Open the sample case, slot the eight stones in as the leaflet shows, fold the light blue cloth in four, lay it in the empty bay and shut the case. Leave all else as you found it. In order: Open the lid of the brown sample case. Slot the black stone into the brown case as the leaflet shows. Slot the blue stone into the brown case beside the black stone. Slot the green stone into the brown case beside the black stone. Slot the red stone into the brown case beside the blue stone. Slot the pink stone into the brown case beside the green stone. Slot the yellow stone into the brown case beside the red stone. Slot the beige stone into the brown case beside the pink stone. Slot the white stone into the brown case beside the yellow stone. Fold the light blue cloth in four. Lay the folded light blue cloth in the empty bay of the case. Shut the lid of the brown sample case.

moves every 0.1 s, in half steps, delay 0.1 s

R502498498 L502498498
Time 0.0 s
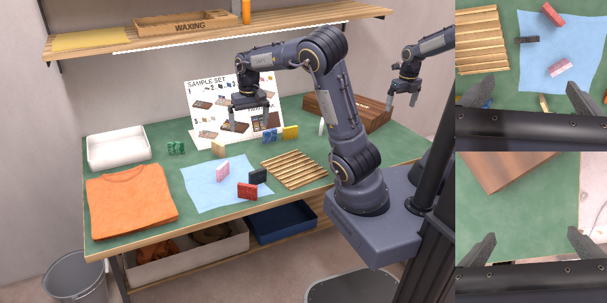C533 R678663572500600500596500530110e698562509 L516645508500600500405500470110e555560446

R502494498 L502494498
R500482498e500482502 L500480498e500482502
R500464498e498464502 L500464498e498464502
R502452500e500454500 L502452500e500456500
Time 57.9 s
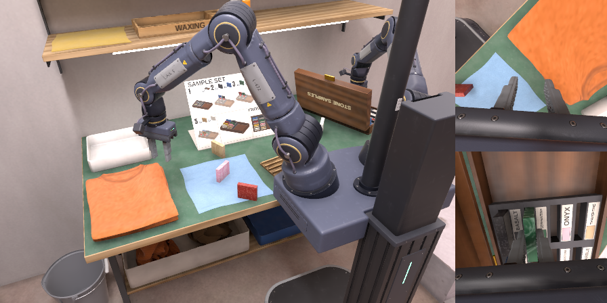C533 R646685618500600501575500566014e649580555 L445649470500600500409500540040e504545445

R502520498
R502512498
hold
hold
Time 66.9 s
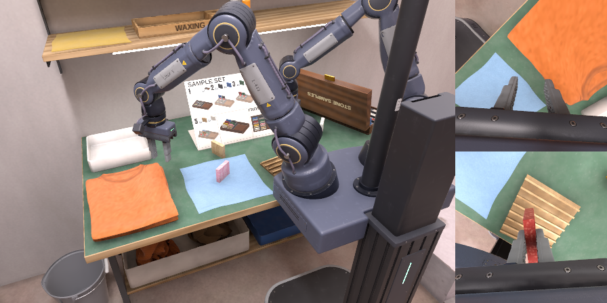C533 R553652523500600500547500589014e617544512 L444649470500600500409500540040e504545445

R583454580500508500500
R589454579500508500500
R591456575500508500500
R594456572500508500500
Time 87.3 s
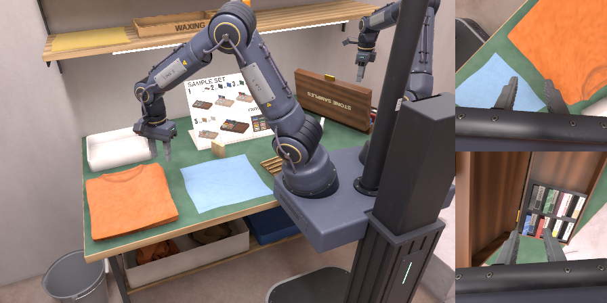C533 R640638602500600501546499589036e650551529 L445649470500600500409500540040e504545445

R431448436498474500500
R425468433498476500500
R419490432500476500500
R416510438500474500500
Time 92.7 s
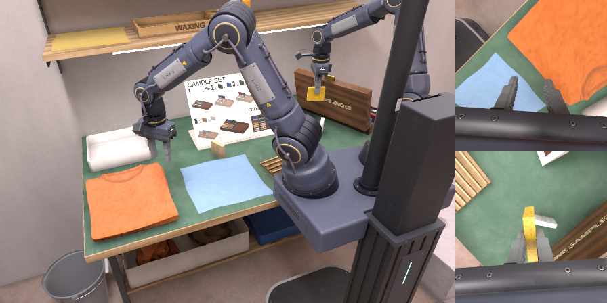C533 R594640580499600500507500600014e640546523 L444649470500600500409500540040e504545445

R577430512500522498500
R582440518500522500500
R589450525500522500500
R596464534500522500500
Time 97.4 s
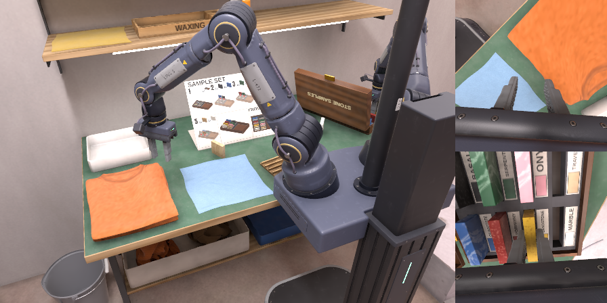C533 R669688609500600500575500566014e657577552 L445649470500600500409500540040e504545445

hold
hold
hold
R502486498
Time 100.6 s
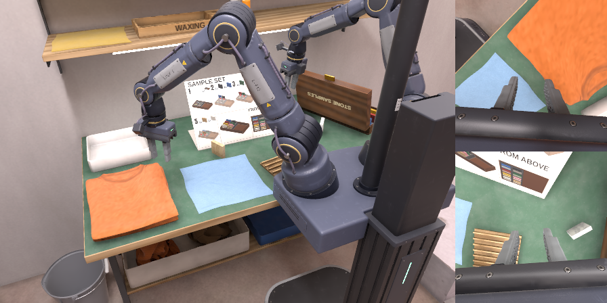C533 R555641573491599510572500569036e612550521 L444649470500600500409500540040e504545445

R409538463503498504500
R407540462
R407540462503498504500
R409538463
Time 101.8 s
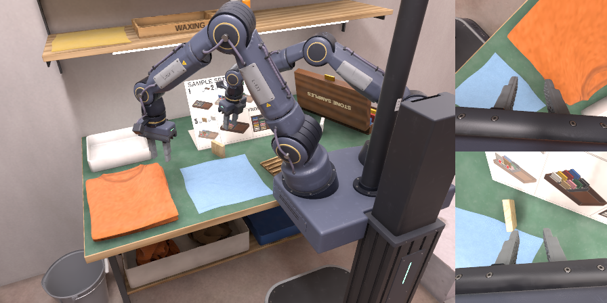C533 R493670550486598514571500570036e568587513 L444649470500600500409500540040e504545445

R461534484
R480522491
R493508495
hold
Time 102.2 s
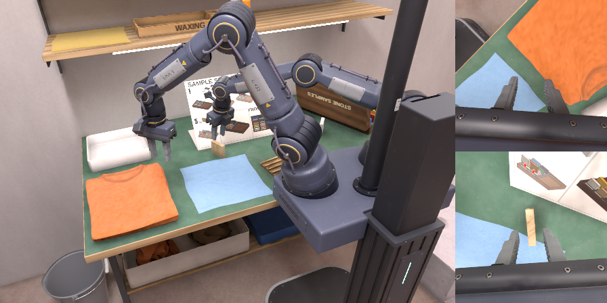C533 R485677547486598515571500571036e564597512 L444649470500600500409500540040e504545445

hold
R504498499
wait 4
R504498499
R506498501
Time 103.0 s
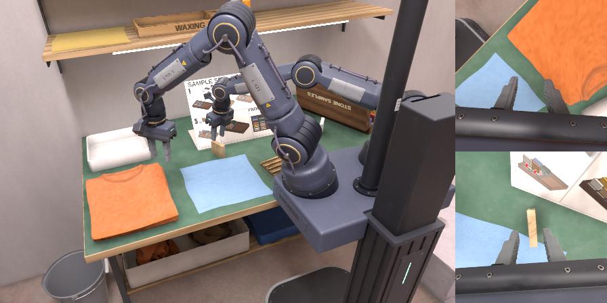C533 R485677547485598515571500571036e564597512 L444649470500600500409500540040e504545445

hold
hold
R502498498
R502500498
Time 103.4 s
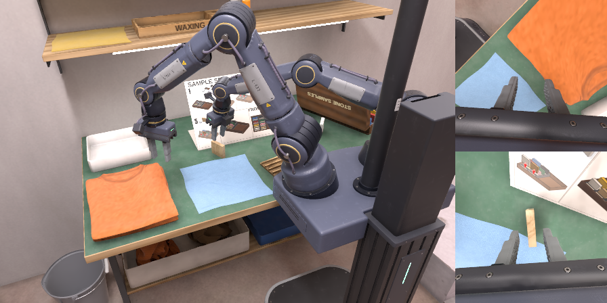C533 R485677548485598515571500571036e564596512 L444649470500600500409500540040e504545445

R502514500
R502530500
R502540502
R502540502
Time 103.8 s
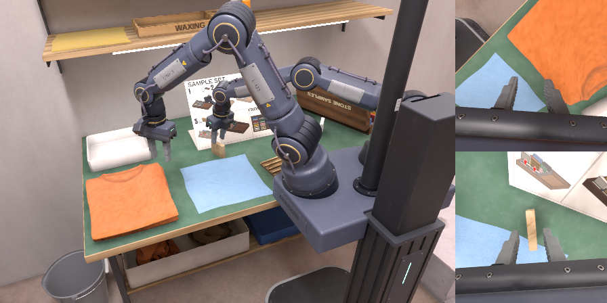C533 R485683548486598515571500571036e563600513 L444649470500600500409500540040e504545445

R502532500
R504524497500502502464
R504512497
R504504499500500500500
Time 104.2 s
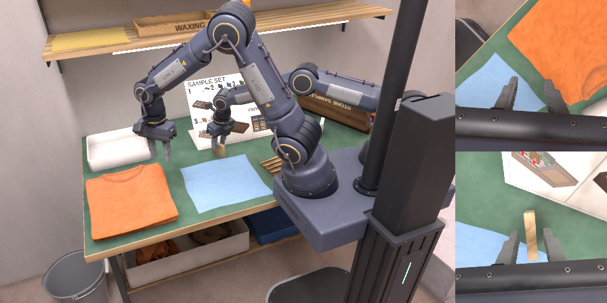C533 R485689548485598515572500570034e563604513 L444649470500600500409500540040e504545445

R502500500
hold
hold
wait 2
R508476501
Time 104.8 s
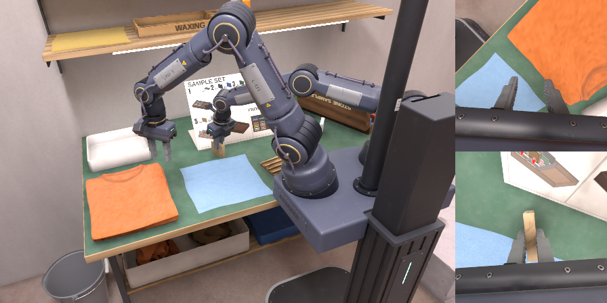C533 R485689548485598515571500570014e562604513 L444649470500600500409500540040e504545445

R519450505
R541430516
R564426524
R580426534
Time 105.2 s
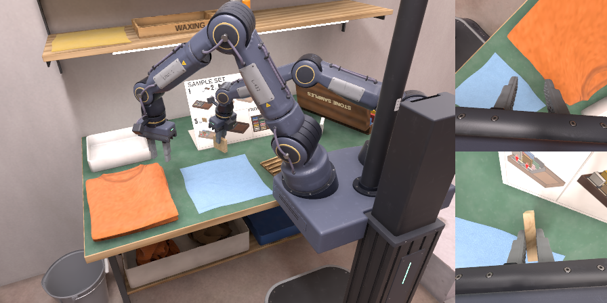C533 R491679550485598515571500570014e568588515 L444650470500600500409500540040e504545445

R586434535e554410510
R590440535500502498500e556420510
R591442537
R589444537
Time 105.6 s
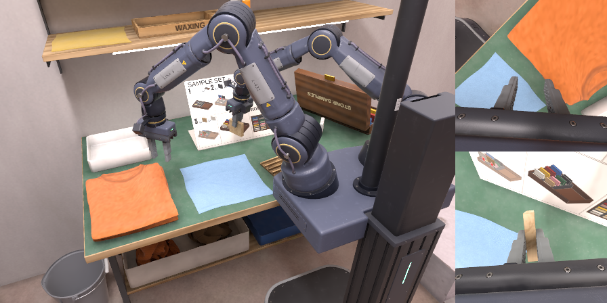C533 R510665558485598515572500570014e582569517 L444649470500600500409500540040e504545445

R593446538
R593446538500502500500
R593446538
R593448538
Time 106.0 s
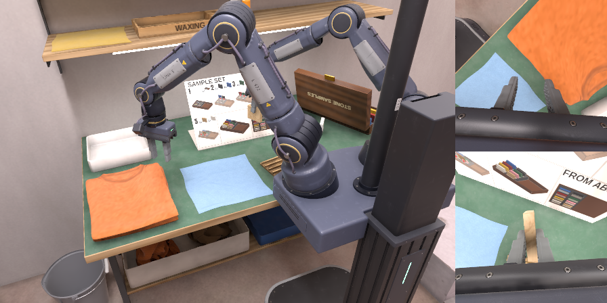C533 R530654566485598515572500569014e598556520 L444649470500600500409500540040e504545445

R591450539
R593450540
R593450538
R593452538500502500500
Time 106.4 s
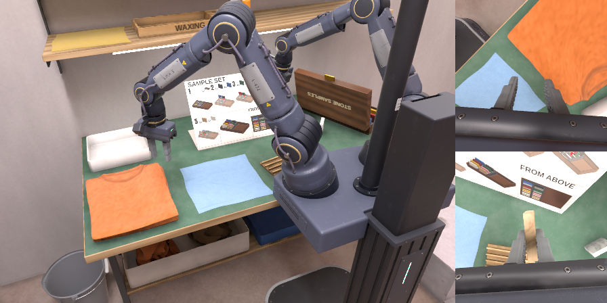C533 R550643575485598515572500569014e614549521 L444649470500600500409500540040e504545445

R593452538
R593450538
R595450540
R593452538502502500500
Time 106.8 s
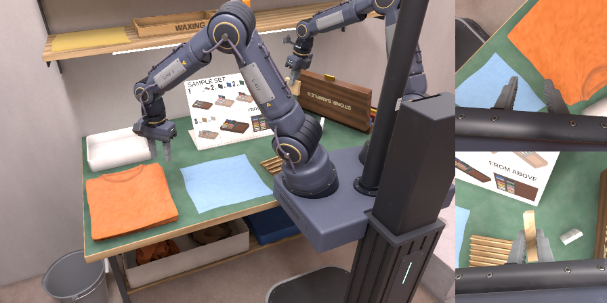C533 R570632583485598515573501568014e628545520 L444649470500600500409500540040e504545445

R593452540
R595452540
R595454540
R595460540
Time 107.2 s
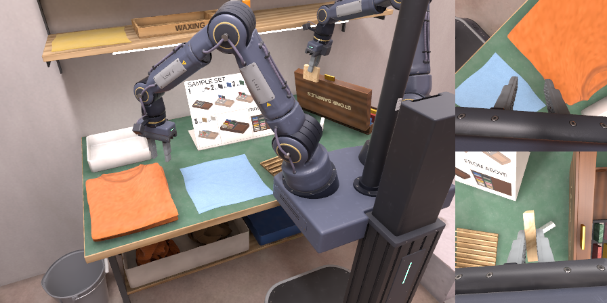C533 R590622592485598516573500568014e640543519 L444649470500600500409500540040e504545445

R599468541500502500500
R599486541
R598504546
R596524548
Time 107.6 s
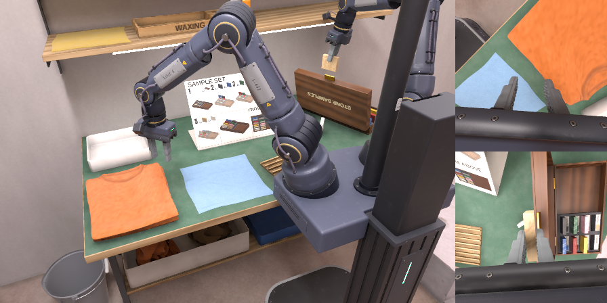C533 R612618601485598516574500567014e646544520 L444649470500600500409500540040e504545445

R588540545500502498500
R584552546
R580560546
R576564545
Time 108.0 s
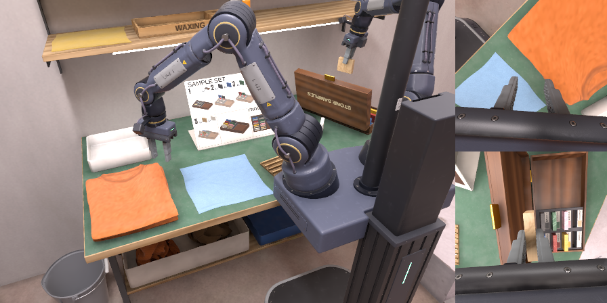C533 R631628612486598515574500567014e649550529 L444649470500600500409500540040e504545445

R571570544e508542549
R567572542502502500500
R565574543
R563576541
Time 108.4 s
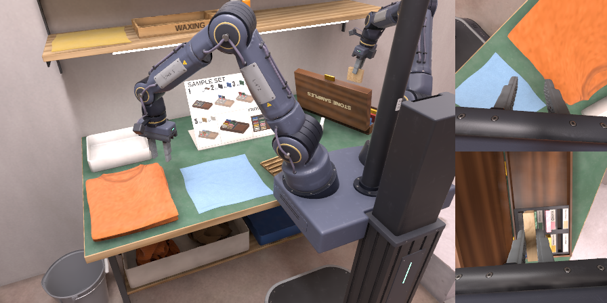C533 R646644621486598515575500566014e652560540 L445649470500600500409500540040e504545445

R561582539
R556586536
R548584533
R532578521500502500500
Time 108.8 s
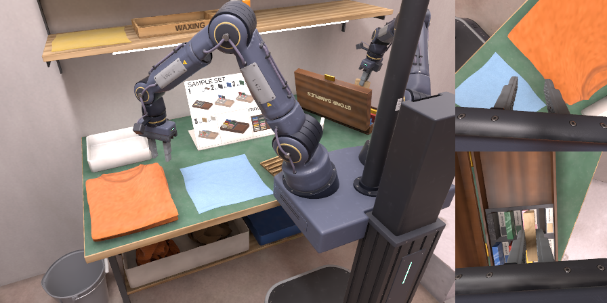C533 R659662630486598515575500566014e657576551 L445649470500600500409500540040e504545445

R518570511
R507554505
R502540500
R500518498
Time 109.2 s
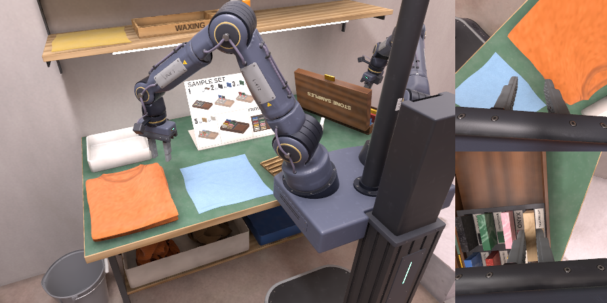C533 R663677633486598515575500566014e659584555 L445649470500600500409500540040e504545445

R499504496
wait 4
R500498498
hold
hold
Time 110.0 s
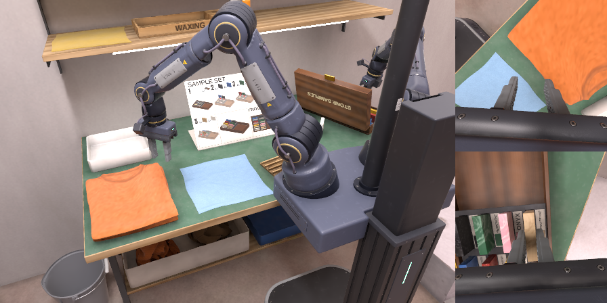C533 R662679633487598515575500566014e659585555 L445649470500600500409500540040e504545445

hold
R500504498
R500510498
R500514498
R500514498
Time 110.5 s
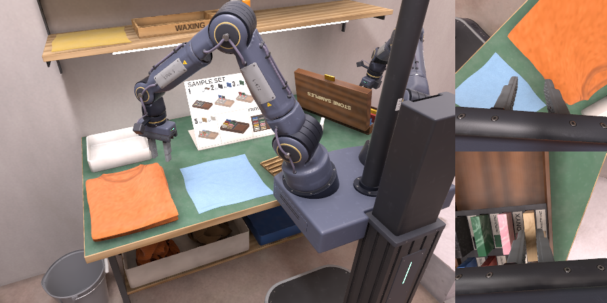C533 R662681633487598515575500566014e659586556 L445649470500600500409500540040e504545445

R500516498
R502520498
R502522498
R500520498
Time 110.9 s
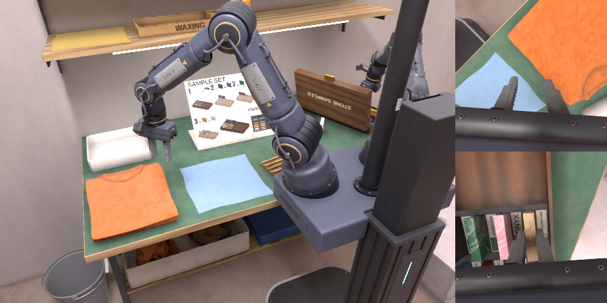C533 R662686633487598515575500566014e659589557 L445649470500600500409500540040e504545445

R500510498
R500500498
hold
hold
R500500498500500500522
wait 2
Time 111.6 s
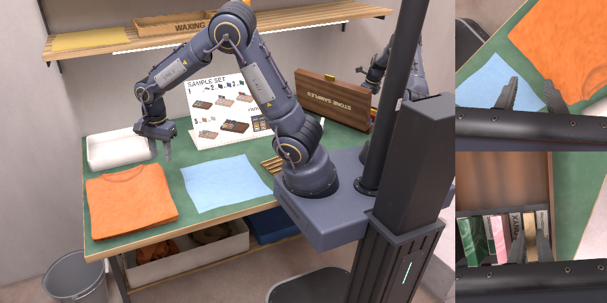C533 R662687633487598516575500566014e659590557 L445649470500600500409500540040e504545445

hold
hold
hold
R502486498
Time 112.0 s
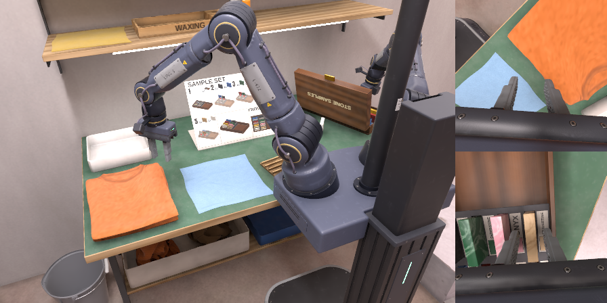C533 R662688633486598515575500566036e659590557 L445649470500600500409500540040e504545445

R502464498
R497442496500502500500
R493424491500504500500
R482418478502510502500
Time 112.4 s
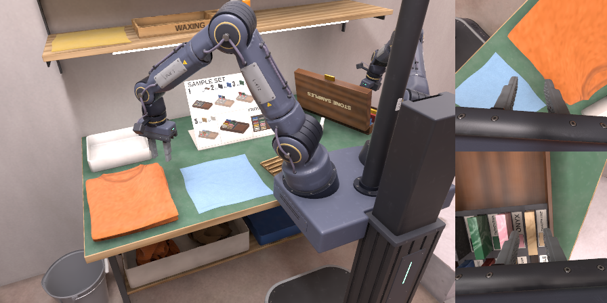C533 R662679632487598516576500565036e658582554 L445649470500600500409500540040e504545445

R470416466502518502500
R463416455502522502500
R458418448502522502500
R455422444502522502500e470424438
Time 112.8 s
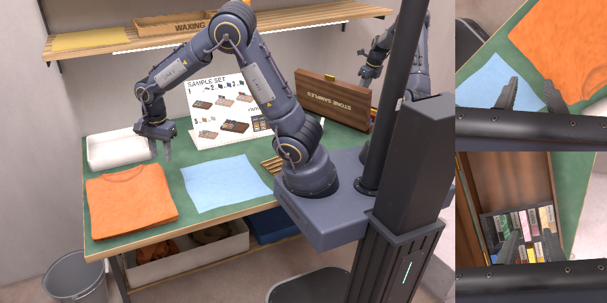C533 R655660625488597520584500554036e654564543 L445649470500600500409500540040e504545445

R453424445503524504500e470430436
R449426443503524504500
R448432441502522502500
R448438439502522502500
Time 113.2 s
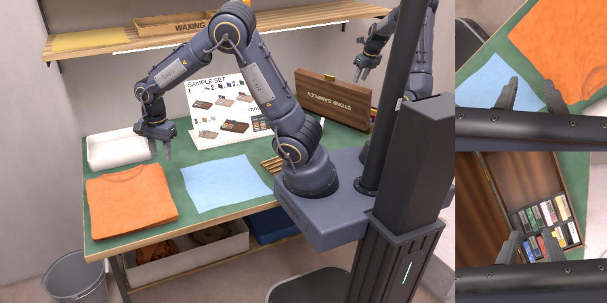C533 R644644613490596524592500538036e649549528 L444649470500600500409500540040e504545445

R442440436502522502500
R437450435502522500500
R433462435504522499500
R427476434504522501500
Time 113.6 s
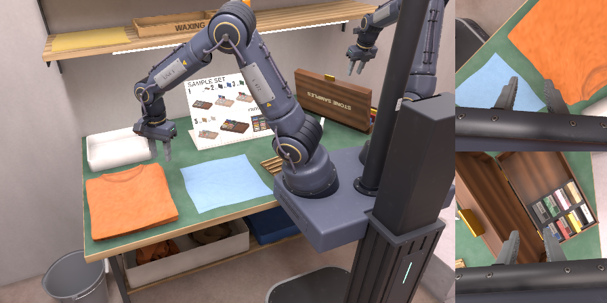C533 R630632599494596528598500522036e647541512 L444649470500600500409500540040e504545445

R423494435502524502500
R422514441502524502500
R423532445504522501500
R430548452504522499500
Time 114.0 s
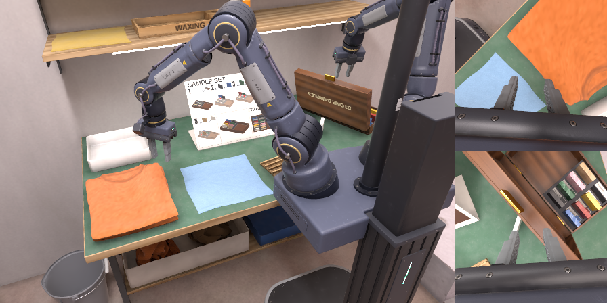C533 R613633586499595532600500504036e641538506 L444649470500600500409500540040e504545445

R433560460502524500500
R443574474502524502500
R460586490504522501500
R481590509504522501500
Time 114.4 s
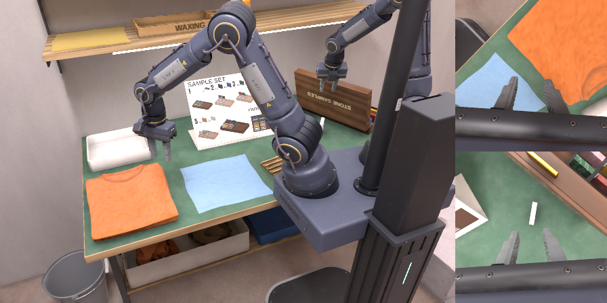C533 R599648579505594534599500487036e621541509 L444650470500600500409500540040e504545445

R504592528504522501500
R523584541504520499500
R533580541502518500500
R529564532502512502500
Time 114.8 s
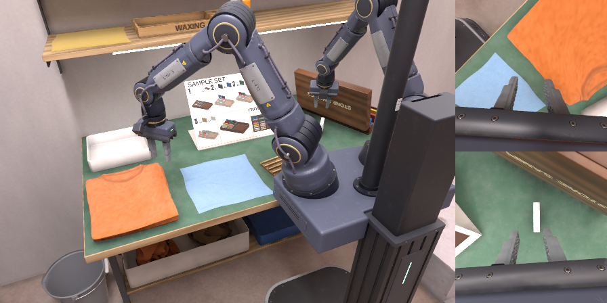C533 R600668586511593535596499471036e606552521 L444649470500600500409500540040e504545445

R519548519
R509528509
R504510501500500500500
hold
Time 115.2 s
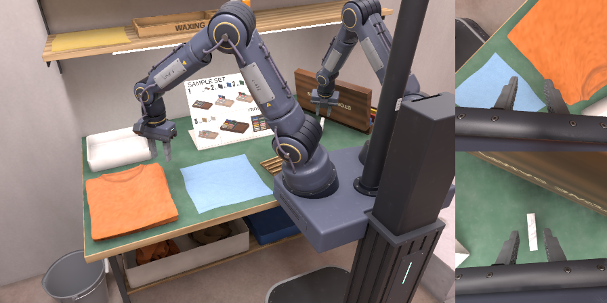C533 R603677590512593535594500467036e603557526 L444649470500600500409500540040e504545445

hold
hold
hold
R502500500
R504500499
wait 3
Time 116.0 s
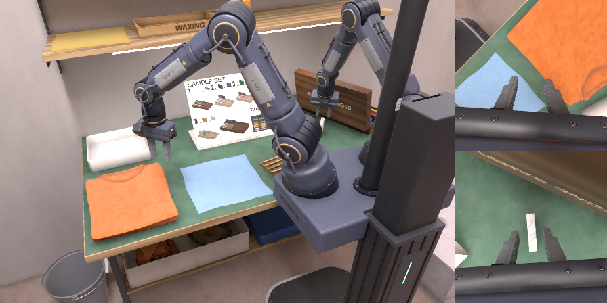C533 R603677590512593535594500467036e603557526 L444649470500600500409500540040e504545445

R502514500
R502530500
R502542500
R504542499
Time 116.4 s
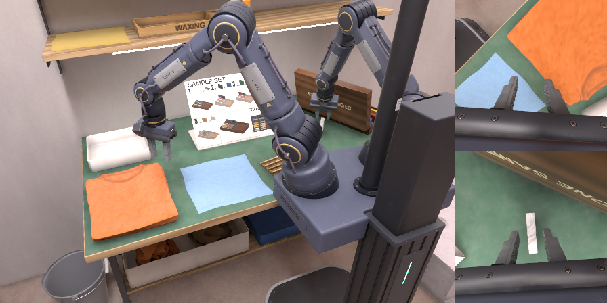C533 R603683590512593535594500467036e600561529 L444649470500600500409500540040e504545445

R504534499
R502524500500500500464
R502514498
hold
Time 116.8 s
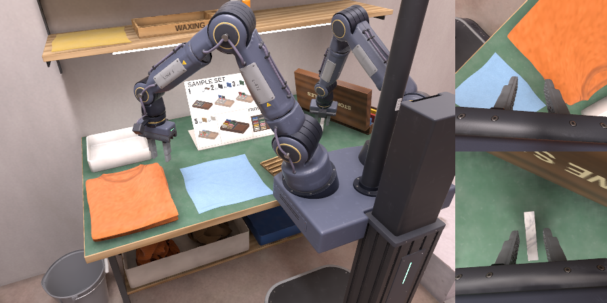C533 R603689590513593535594500467036e598566532 L444649470500600500409500540040e504545445

R504500499
hold
R502500500
hold
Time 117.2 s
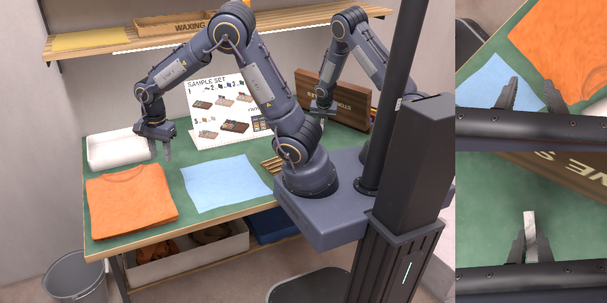C533 R603689590513593535594500467014e598566532 L444649470500600500409500540040e504545445

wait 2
R502476498
R499450494500498502500
R493424483500492500500
R488410472502488500500
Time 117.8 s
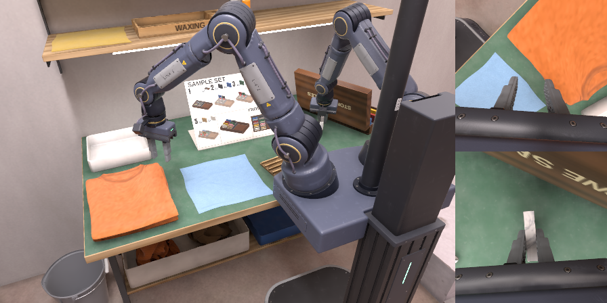C533 R603682589512593535595500468014e602558526 L444649470500600500409500540040e504545445

R482406462500484500500
R479404459500480500500
R485406458500480500500
R492404459500480500500
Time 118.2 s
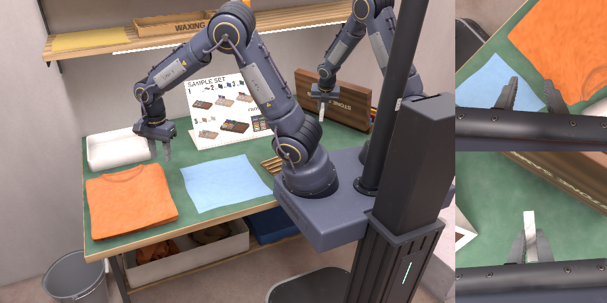C533 R598661581507593537598500481014e613544511 L444649470500600500409500540040e504545445

R505400469500480500500
R519402481500480500500
R538404496500480500500
R552412512500480500500
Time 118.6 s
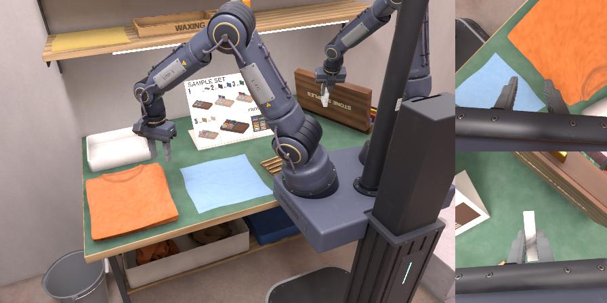C533 R600640575501593538600500497014e636537500 L444649470500600500409500540040e504545445

R564426524500480500500
R576436535502480498500
R581452540500480498500
R586466545500480500500
